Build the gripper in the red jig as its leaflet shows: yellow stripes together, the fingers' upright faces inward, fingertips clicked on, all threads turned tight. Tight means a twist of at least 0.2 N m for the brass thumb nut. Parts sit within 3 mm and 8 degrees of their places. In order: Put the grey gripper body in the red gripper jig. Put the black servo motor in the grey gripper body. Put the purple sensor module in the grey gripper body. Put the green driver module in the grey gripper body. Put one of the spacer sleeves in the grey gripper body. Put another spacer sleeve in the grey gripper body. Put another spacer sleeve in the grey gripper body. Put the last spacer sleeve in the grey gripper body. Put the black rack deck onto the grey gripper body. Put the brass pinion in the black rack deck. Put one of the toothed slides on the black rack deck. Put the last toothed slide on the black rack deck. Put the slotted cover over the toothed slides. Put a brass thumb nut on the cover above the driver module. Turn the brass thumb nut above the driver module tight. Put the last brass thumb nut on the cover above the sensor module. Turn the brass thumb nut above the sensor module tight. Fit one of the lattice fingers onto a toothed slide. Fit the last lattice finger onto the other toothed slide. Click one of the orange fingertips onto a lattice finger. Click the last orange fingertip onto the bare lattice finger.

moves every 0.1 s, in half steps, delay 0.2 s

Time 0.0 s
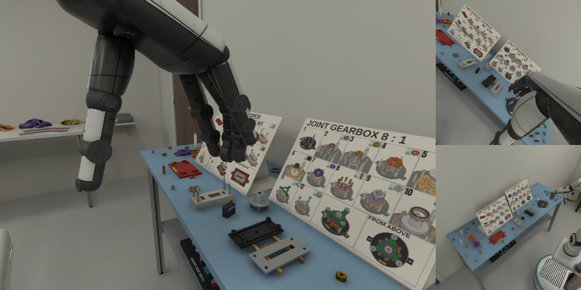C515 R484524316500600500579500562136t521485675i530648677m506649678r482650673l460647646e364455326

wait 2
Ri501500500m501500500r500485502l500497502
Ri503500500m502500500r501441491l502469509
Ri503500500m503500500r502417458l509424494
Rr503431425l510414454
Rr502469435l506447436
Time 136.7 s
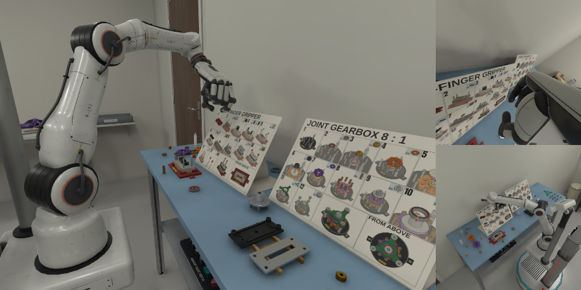C515 R500530481492599493586503448015t524541655i524593656m509561605r486557594l470555585e424478409

R610478440500458506500
R609484438499458504500
R609488438499458504500
R607492438499460504500
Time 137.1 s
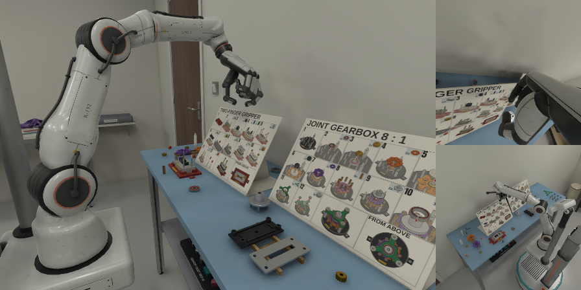C515 R523524469487598487597510478015t524541655i524593656m509561605r486557594l470555585e430478403

R611494437499460504500
R611498437497460505500
R609500438497460505500
R600504442497464505500
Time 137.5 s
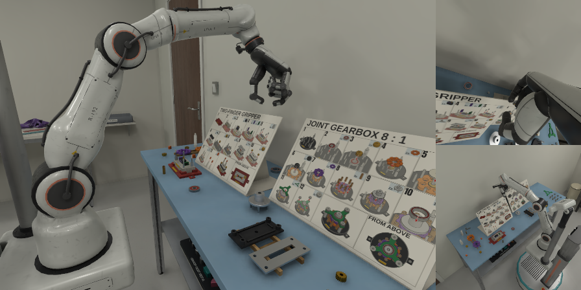C515 R547523456486597481598516508015t524541655i524593656m509561605r486557594l470555585e441481402

R585506449497470503500
R575510456496474501500
R560514464498478501500
R550516471499482502500
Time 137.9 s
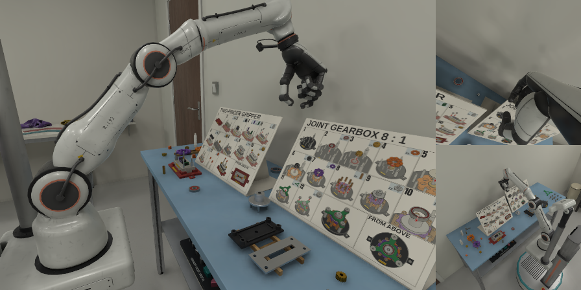C515 R567524444487596474592522532015t524541655i524593656m509561605r486557594l470555585e459491403

R532520482498490501500
R514524492498496501500
R501512498
hold
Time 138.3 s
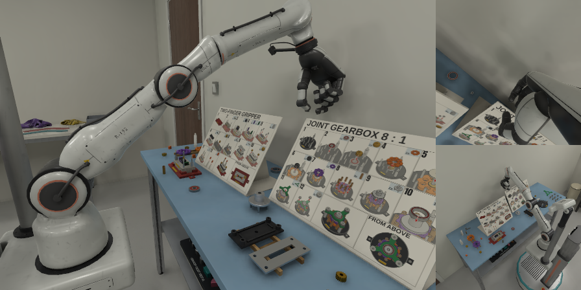C515 R577528439488595471588524542015t524541655i524593656m509561605r486557594l470555585e471503403

hold
R498500499
hold
hold
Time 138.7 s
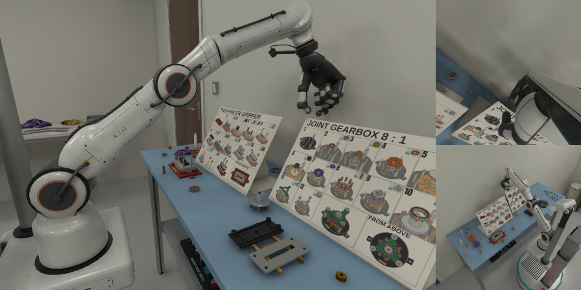C515 R577529439488595470588524542015t524541655i524593656m509561605r486557594l470555585e471503403

hold
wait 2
R496500499
hold
hold
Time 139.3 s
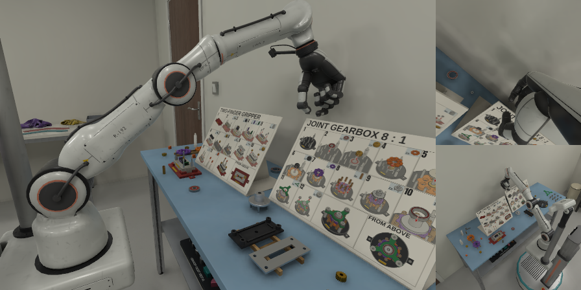C515 R577530439488595470588524542015t524541655i524593656m509561605r486557594l470555585e470502403

hold
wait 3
R498508499
R496520499502500499500
R496530499
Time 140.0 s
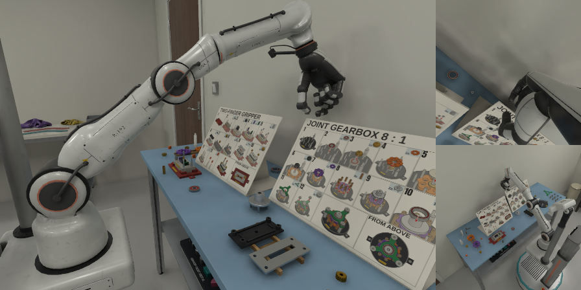C515 R577530439489595470588524542015t524541655i524593656m509561605r486557594l470555585e470502402

R498534499
R500530500
R499518498
R498508499
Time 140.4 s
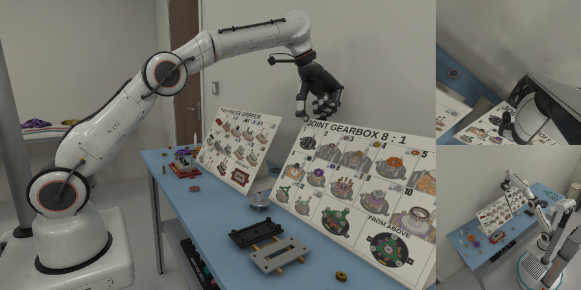C515 R576537439488595471588524542015t524541655i524593656m509561605r486557594l470555585e466496401

hold
hold
hold
Rt500505500i500497500
Rt500508500i500495500
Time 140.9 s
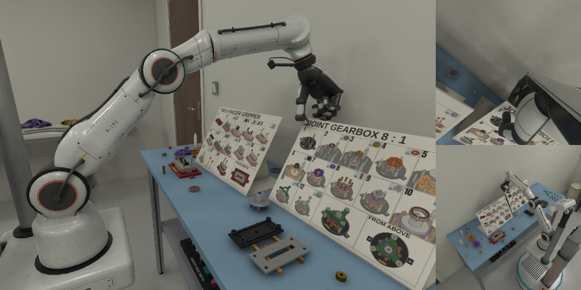C515 R576539439489595471588523542015t524541655i524593656m509561605r486557594l470555585e464495400

Rt500506500i501495500
Ri501495500
Ri501495500
Rt500501500i500495500
